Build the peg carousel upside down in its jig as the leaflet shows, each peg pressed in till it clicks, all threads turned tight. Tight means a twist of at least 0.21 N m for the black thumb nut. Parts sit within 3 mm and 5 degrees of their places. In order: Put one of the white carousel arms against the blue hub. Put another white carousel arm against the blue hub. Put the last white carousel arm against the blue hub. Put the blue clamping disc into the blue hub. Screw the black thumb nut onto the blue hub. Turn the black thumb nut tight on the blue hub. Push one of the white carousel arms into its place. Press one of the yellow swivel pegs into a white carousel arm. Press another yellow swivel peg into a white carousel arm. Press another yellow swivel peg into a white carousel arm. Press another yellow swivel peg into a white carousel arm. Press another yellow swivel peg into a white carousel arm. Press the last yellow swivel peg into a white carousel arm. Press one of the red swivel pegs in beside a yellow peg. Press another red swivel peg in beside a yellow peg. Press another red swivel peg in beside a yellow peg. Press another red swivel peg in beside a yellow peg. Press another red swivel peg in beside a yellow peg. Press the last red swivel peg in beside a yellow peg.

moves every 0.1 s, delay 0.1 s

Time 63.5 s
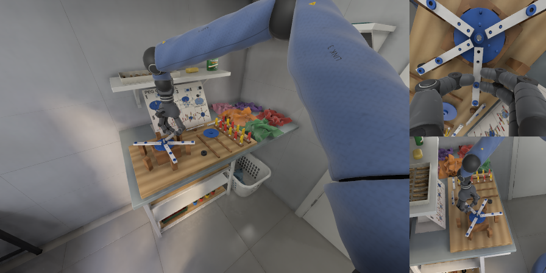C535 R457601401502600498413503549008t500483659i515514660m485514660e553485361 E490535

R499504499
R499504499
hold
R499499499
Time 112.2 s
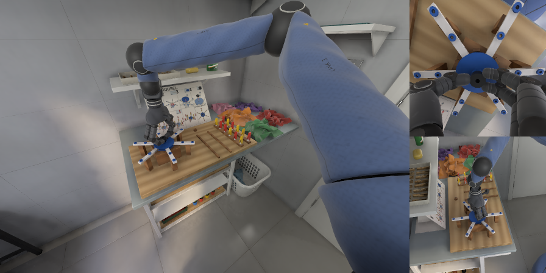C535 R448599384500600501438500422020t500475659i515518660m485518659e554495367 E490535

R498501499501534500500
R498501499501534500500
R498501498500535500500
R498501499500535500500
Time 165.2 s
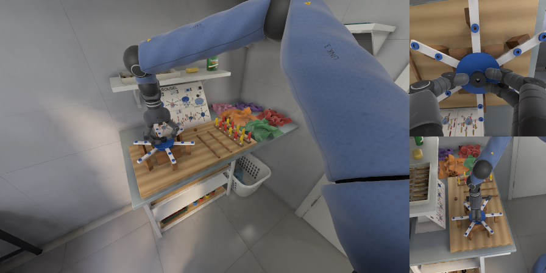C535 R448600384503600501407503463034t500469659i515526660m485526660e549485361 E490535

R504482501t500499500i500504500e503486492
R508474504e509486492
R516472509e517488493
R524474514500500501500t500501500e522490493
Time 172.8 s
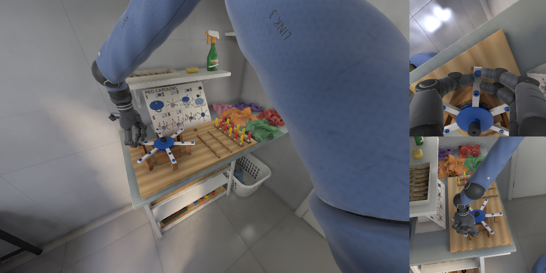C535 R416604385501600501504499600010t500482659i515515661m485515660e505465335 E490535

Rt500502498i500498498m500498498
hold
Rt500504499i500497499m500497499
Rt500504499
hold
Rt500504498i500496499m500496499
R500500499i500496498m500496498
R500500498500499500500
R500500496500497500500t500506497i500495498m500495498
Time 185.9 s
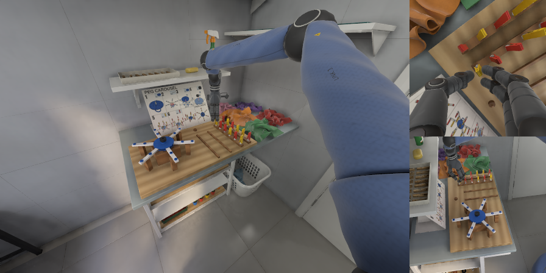C535 R517606454504600494490495401013t500481676i515517678m485517678e571498367 E490535

Ri500495500m500495500
Rt500504500i500495500m500495500
Rt500504500i500495500m500495500
Rt500501500i500499500m500495500
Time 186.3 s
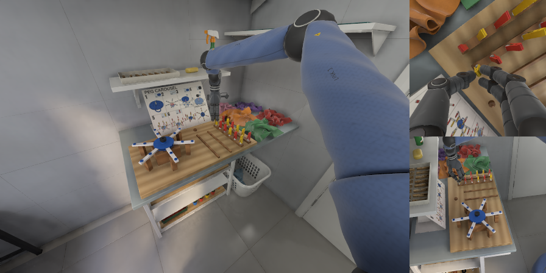C535 R517606454504600494490495401004t500485676i515513678m485512678e571498367 E490535

R499498499t500503499i500497499m500498499
Rt500509496i500491496m500494497e493500501
Rt500516492i500486493m500490494
R499496498t500517491i500485493m500489494
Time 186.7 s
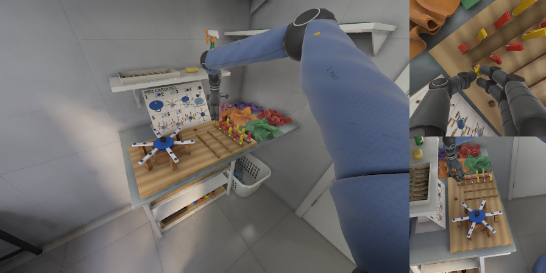C535 R517606454504600494490494401000t500488676i515512678m485506677e571497366 E490535

R498492497t500516492i500483493m500491496
R495487495500501500500t500515493m500494498
R485481488500502500500
R474477480500504500500t500514494e487485495
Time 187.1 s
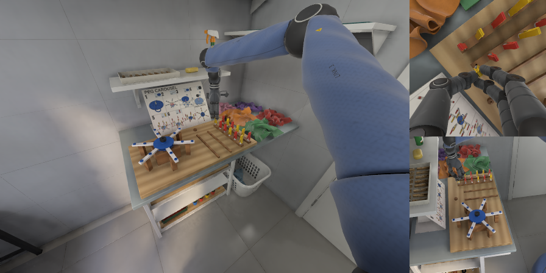C535 R515602453504600494489494401000t500490675i515512678m485501674e570495365 E490535

R462476471499506500500i500482492e482480492
R454478465499508500500e481484494
R450480462499508500500e479482491
R451480461499508500500e477482491
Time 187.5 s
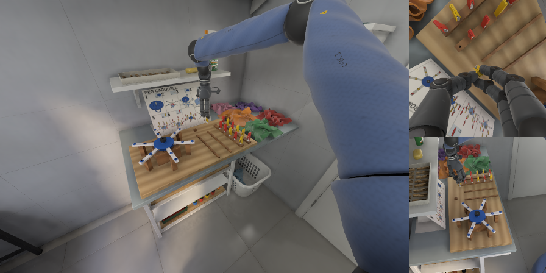C535 R496593439503600493478494403000t500490675i515512678m485501674e564485361 E490535

R450479460499508500500e478487493
R449479460499509500500e476486492
R450481462498509500500e473485491
R448483461498508501500e474490493
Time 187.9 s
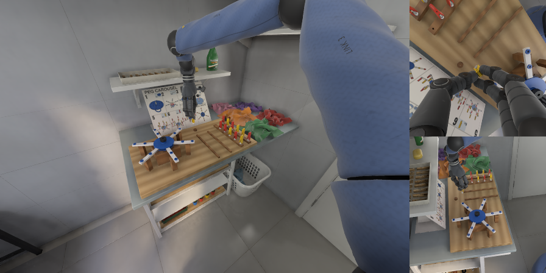C535 R478585425503600492468493406000t500490675i515512678m485501674e557479357 E490535

R448489460498508501500e477497497
R448494459498509500500e473494494
R449499460499509500500e471496495
R448502460499509500500e473504500
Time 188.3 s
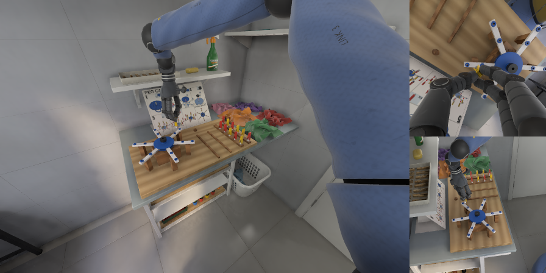C535 R456582408502599490456492410000t500490675i515512678m485501674e546474354 E490535

R450503462498508501500e475511504
R456503467498507501500e476511504
R462503471499506501500
R467502474499506500500
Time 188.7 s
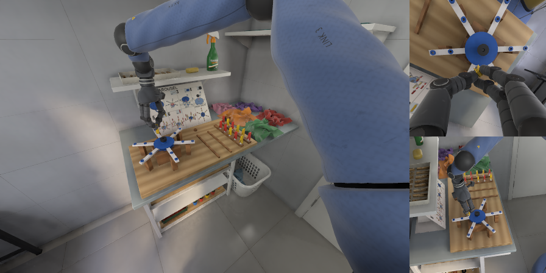C535 R437583393501599488446490416000t500490675i515512678m485501674e535475353 E490535

R473502478499505500500
R478503483499503500500
R485502488500502501500i500481491m500494497
R491502492500502501500
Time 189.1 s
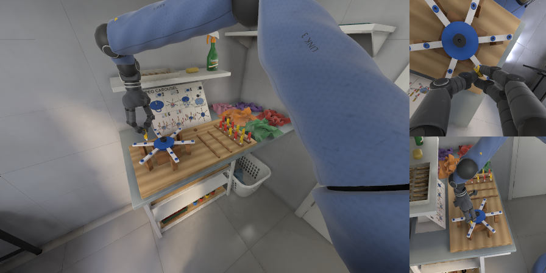C535 R426585385500599487441490420000t500490675i515512678m485501674e528478354 E490535

hold
R498500498
hold
hold
hold
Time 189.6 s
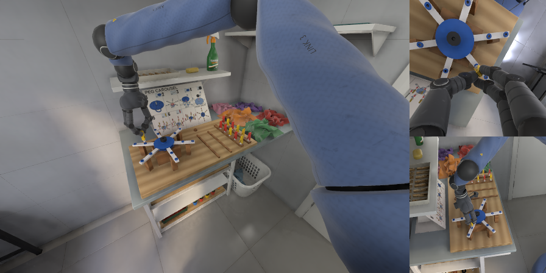C535 R424585384499599487440489421000t500490675i515512678m485501674e527479354 E490535

R499500499500500499500
R497502498500501498500
R496503497501502498500e487499496
R497503498501501497500e487496494
R499502499e488494493
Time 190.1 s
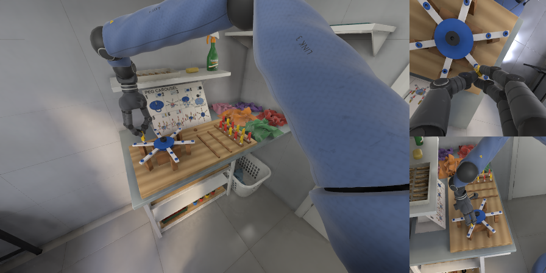C535 R424586384501599487439490421000t500490675i515512678m485501674e525479353 E490535

R500503499e492496495
R500505499e496500498
R500507499
R499509499
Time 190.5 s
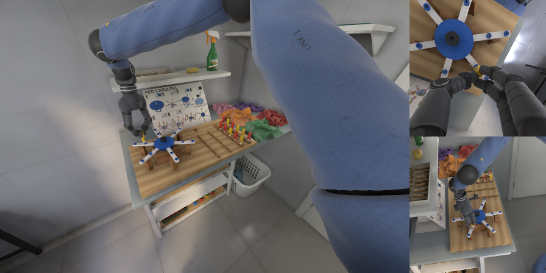C535 R424587384503599488439492421000t500490675i515512678m485501674e522476351 E490535

R499511499
R499513498t500515493i500483494
R499500499
R499499499
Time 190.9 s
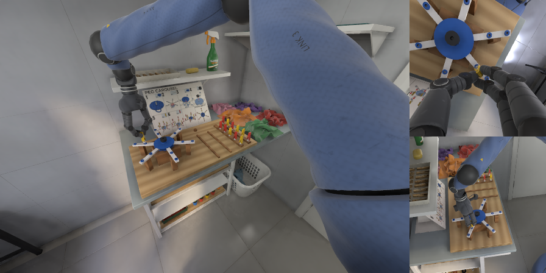C535 R423588385503599487439492421000t500491674i515513677m485501674e521477352 E490535

hold
hold
hold
hold
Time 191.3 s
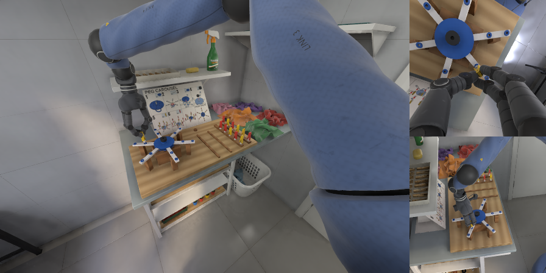C535 R424587384503599487439492421000t500490675i515513678m485501674e522476351 E490535

R499501498
R499499498
R499496498
R499496498
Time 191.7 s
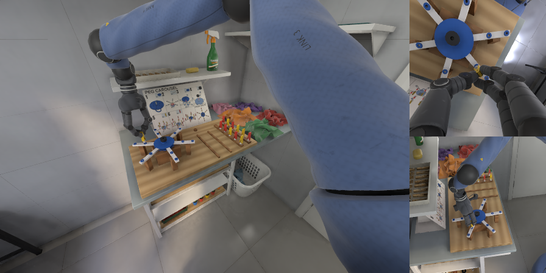C535 R424587384503599487439492421000t500490675i515513678m485501674e522476351 E490535

R499496498
hold
hold
hold
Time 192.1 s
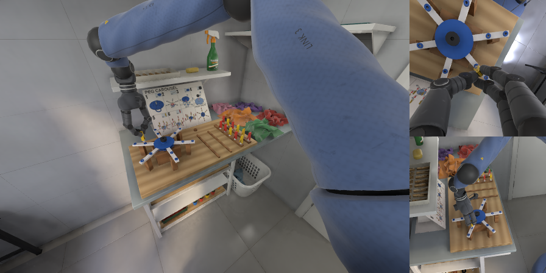C535 R424586384503599488439492421000t500490675i515513679m485501674e522475350 E490535

hold
R500499499
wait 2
R499499499
hold
R500500499499499499500
R500500500498498499500
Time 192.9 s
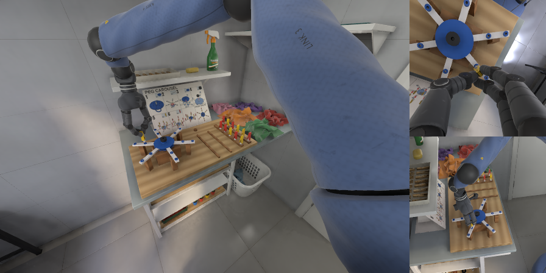C535 R424586384503599488439492421000t500490675i515513679m485501674e522475350 E490535

R499500500497498499500
R500501499
R500502499499500500500
R500502499
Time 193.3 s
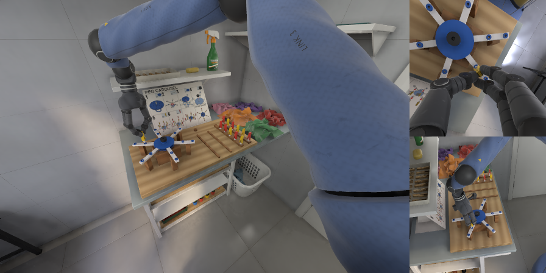C535 R424586384504599484441490420000t500490675i515513679m485501674e520476350 E490535

R500503499
R499505499
R499506499
R499507499
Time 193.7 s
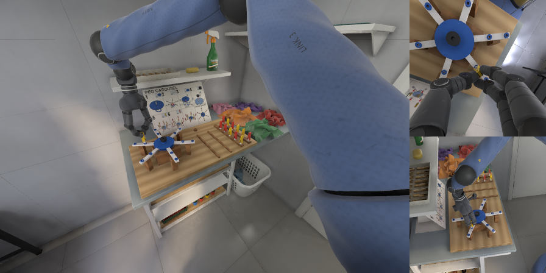C535 R424587384504599484441489420000t500490675i515513679m485501674e520477351 E490535

R500509499
R500510499
R500509499
hold
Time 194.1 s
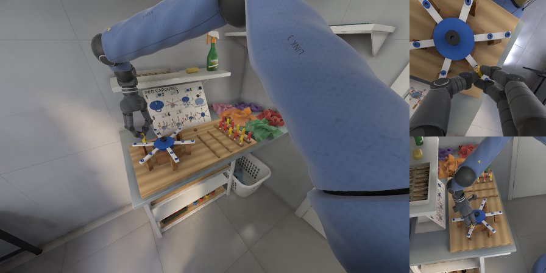C535 R424589385504599484441489420000t500491674i515513678m485501674e520478352 E490535

R499507498
hold
hold
R499503499t500508497i500490497m500497499
R499500499t500501500i500499500m500499500
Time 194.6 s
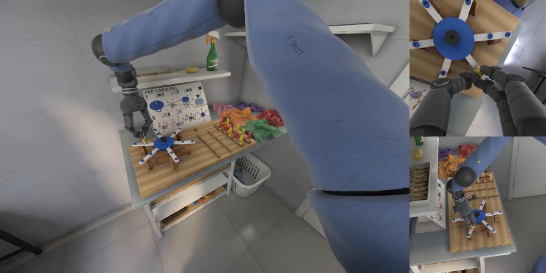C535 R424589385504599484441489420000t500491674i515513678m485501674e520478352 E490535

R499500498t500499500i500501500m500501500
R500500498t500498500i500502500m500503500
Rt500497500i500503500m500504500
R499499498t500494500i500504500m500509501
